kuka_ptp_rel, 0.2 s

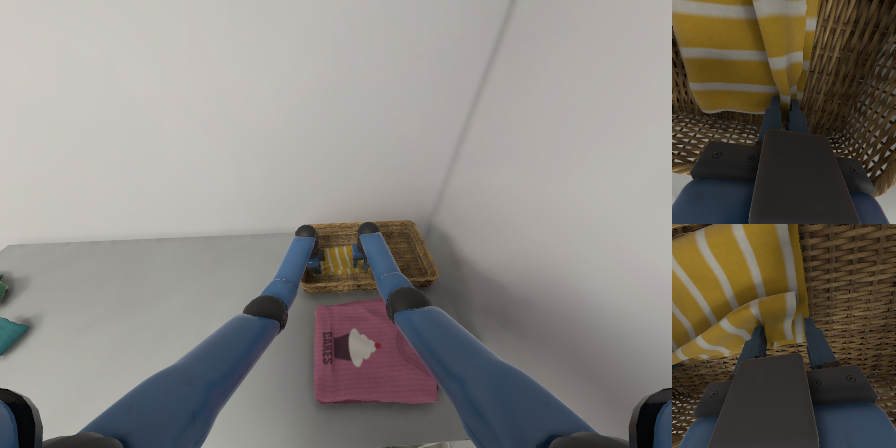R joints -10 47 39 0 -77 5, 712 -110 833, 16 2 -99, 9 -100 0, 52. L joints -11 44 45 5 -82 -77, 684 78 830, 9 -11 -99, -100 -4 -8, 13. Torso joints 668. Base. Head 0 42. Camera 114 0 1601, 74 0 -67, 0 -100 0

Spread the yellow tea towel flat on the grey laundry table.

R: PTP_REL {A1 -0.24, A2 -0.67, A3 3.65, A4 -0.03, A5 -2.99, A6 0.21}
L: PTP_REL {A1 0.01, A2 0.03, A3 -0.08, A4 0.01, A5 0.04, A6 -0.01}
L: GRIP(6.5)
